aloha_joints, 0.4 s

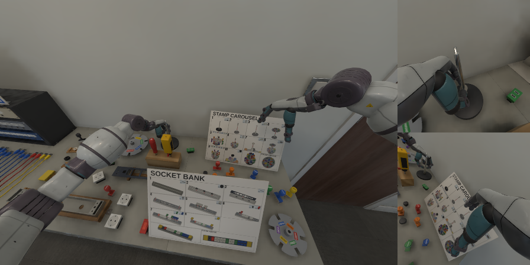R joints 90 76 -63 120 -103 62 -160, 637 -328 1085, -1 0 -100, 91 42 -1, 119, tips 21 -14 152, 30 130 154, 6 130 154. L joints 62 40 -41 85 63 -54 22, 827 203 854, -6 -41 -91, -99 17 -1, 5, tips 24 -40 133, 27 -75 135, 8 -54 85. Torso joints 487. Base. Head 0 42. Camera 195 0 1459, 74 0 -67, 0 -100 0
[1.077, 0.701, -0.708, 1.489, 1.097, -0.935, 0.382, 0.04, 0.024, -0.040, 0.133, 0.027, -0.075, 0.135, 0.008, -0.054, 0.085, 1.567, 1.330, -1.100, 2.101, -1.804, 1.088, -2.792, 1.00, 0.021, -0.014, 0.152, 0.030, 0.130, 0.154, 0.006, 0.130, 0.154, 0.487, 0.000, 0.000, 0.000, 0.000, 0.734]

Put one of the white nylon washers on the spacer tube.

[1.075, 0.699, -0.709, 1.485, 1.094, -0.931, 0.380, 0.01, 0.024, -0.041, 0.132, 0.026, -0.074, 0.135, 0.008, -0.054, 0.085, 1.567, 1.328, -1.100, 2.100, -1.804, 1.088, -2.792, 1.00, 0.021, -0.013, 0.152, 0.030, 0.130, 0.154, 0.006, 0.130, 0.154, 0.487, 0.000, 0.000, 0.000, -0.001, 0.734]
